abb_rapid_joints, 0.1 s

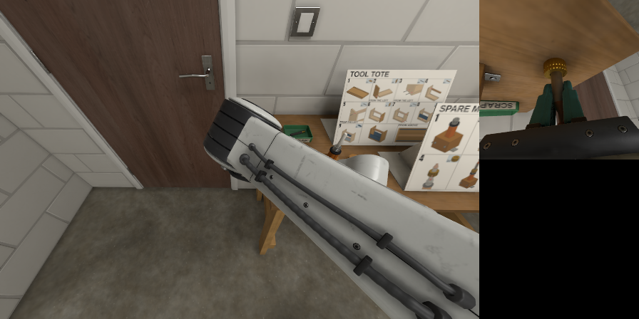R joints -16 84 134 128 150 94 34, 744 -170 48, 62 19 -76, -30 95 0, 17. Torso joints 439. Base. Head -25 50. Camera 512 163 556, 58 -27 -77, -42 -91 0
MoveAbsJ [-16.3,84.2,134.5,127.6,149.9,93.7,33.7], vmax, fine, tool0;
g_MoveTo 16.7;
Set_torso [439.1];
Set_base [0.0,0.0,0.0];
Set_head [-24.6,50.1];

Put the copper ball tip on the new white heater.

MoveAbsJ [-16.6,85.1,133.5,128.7,148.9,94.1,34.0], vmax, fine, tool0;
g_MoveTo 0.3;
Set_head [-24.7,50.1];
